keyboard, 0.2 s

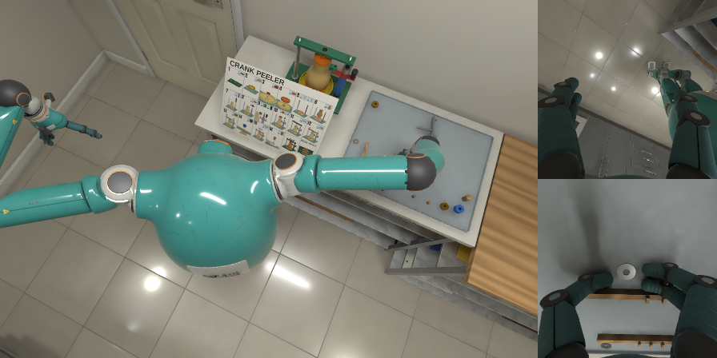R 521 1128 398, -1 100 1, -35 1 -93, 35, tips 0 -26 129, 12 25 130, -12 25 130. L -621 855 409, 0 100 0, 100 0 9, 126, tips 0 75 145, 12 -74 147, -12 -74 147. Base. Camera 1131, 0 95 30, 100 0 0

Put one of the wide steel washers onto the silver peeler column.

R> f1 x5 thumb 0 5 0 index 0 -4 0 middle 0 -4 0
